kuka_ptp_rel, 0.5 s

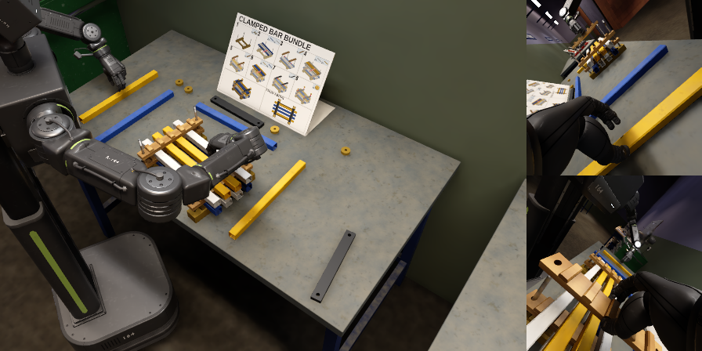R joints 87 63 -100 91 140 -73 -94, 449 -236 181, -5 22 -97, -31 93 22, 25, tips 13 21 104, 20 58 105, 5 58 105, -8 35 47, -18 35 43. L joints 92 105 -125 111 120 -46 -84, 289 405 61, 0 1 -100, -39 92 1, 33, tips 13 -16 105, 20 -62 105, 6 -62 105, -8 -34 55, -18 -33 50. Torso joints 752. Base. Camera 164 -1156 1190, 28 60 -75, 90 -44 -2

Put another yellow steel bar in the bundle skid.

R: PTP_REL {A1 2.86, A2 -0.31, A3 -1.42, A4 4.82, A5 -8.00, A6 2.86, A7 6.77}
R: GRIP(10.1)
L: PTP_REL {A1 0.01, A2 0.04, A3 -0.01, A4 -0.02, A5 0.03, A6 -0.02, A7 -0.07}
